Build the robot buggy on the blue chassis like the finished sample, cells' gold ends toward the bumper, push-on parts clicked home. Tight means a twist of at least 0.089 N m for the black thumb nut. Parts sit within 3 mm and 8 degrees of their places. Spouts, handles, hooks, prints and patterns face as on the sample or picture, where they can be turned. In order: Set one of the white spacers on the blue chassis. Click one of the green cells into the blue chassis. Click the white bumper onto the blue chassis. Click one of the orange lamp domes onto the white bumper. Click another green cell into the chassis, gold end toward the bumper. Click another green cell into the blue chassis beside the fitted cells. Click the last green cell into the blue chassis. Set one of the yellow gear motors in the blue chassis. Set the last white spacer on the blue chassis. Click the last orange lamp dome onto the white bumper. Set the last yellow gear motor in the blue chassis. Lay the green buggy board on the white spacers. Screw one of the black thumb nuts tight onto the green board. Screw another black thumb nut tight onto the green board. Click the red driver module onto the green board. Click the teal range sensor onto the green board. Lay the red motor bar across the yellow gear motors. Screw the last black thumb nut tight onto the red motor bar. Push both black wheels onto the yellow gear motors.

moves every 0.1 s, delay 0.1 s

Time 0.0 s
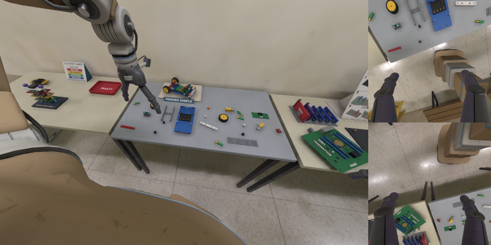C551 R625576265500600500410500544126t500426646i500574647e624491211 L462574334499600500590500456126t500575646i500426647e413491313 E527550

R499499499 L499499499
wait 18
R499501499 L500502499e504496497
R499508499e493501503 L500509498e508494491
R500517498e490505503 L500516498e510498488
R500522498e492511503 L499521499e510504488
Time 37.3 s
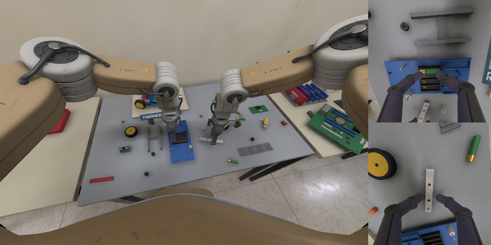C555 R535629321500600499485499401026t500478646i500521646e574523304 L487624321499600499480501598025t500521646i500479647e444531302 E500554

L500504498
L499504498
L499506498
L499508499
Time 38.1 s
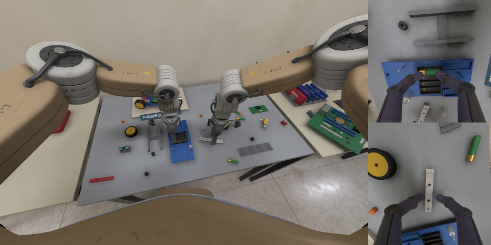C555 R535629321500600499485499401026t500478646i500521646e574524304 L487626322499600499480501598025t500521646i500479646e445532302 E500554

Lt500494498i500510497
Li500505499
L500498498t500499500
Lt500508502i500490503
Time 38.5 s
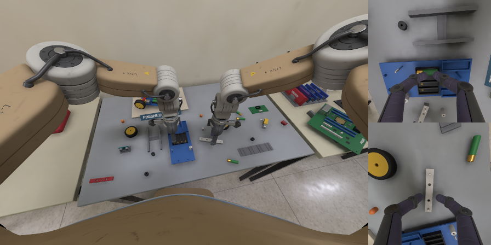C555 R535629321500600499485499401026t500478646i500521646e574523304 L487627321499600499480501598010t500515644i500488644e445532302 E500554

R500504499
R500510500 L499497498
R499512500 L498490498i500494501
R499511499501500500500t500504500i500497500 L496483499t500498500i500499500
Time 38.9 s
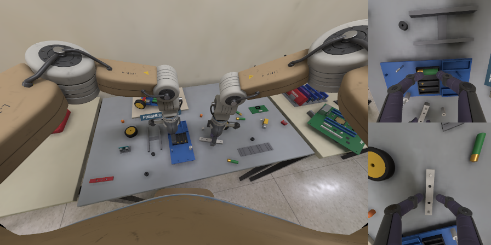C555 R535632321500600499485499401026t500478646i500521646e574525304 L487626321499600499480501598027t500523646i500479647e444532302 E500554

R500507498t500505500i500496500 L484479499t500496499i500507498
Rt500505500i500496500 L470476499t500498500i500502500e470474502
R499499499t500505500i500496500 L458478499t500494498i500509497
R499499499t500505500i500496500 L453483498500500500500t500501501i500498501
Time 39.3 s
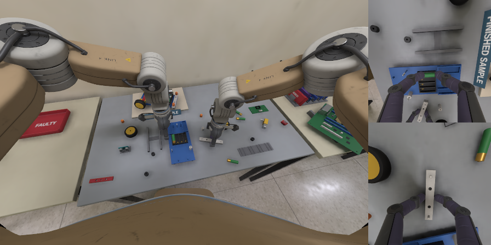C555 R535635321500600500485500401017t500483646i500517646e573528304 L478616321500600500480500598022t500520646i500482646e436524302 E500554

Rt500506500i500495500 L452486499
R500498499t500509496i500486495 L451487499t500503501
R500494499t500520489i500469483 L451487499
R500488499t500530481i500456470 L452487499
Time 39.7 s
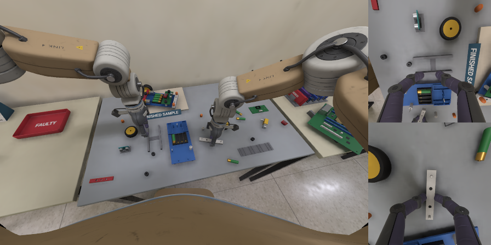C555 R535634321500600500485500401012t500487646i500515647e573527304 L454610321500600500480500598024t500521646i500480647e411517298 E500554

R501479499i500457470 L454488499
R501471498t500530482i500457470 L457489499e468491484
R501471498 L466491498
R500477499 L478493499501500501500
